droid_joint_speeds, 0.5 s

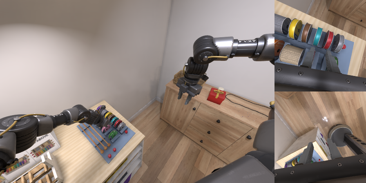R joints 131 56 -129 116 -77 17 44, 446 -415 401, 0 0 -100, -98 -18 0, 40. L joints 76 10 -115 63 -30 -1 -87, 643 24 117, 27 -42 -87, -80 -59 4, 32. Torso joints 924. Base. Head -19 39. Camera 131 -29 811, 73 -25 -63, -33 -94 0

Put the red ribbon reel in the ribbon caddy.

[0.00, 0.00, 0.00, 0.00, 0.00, 0.00, 0.00, 0.64, -0.04, -0.20, -0.03, -0.24, 0.05, 0.10, -0.12, 0.71, 0.000, 0.000, 0.000, 0.000, 0.00, 0.00]
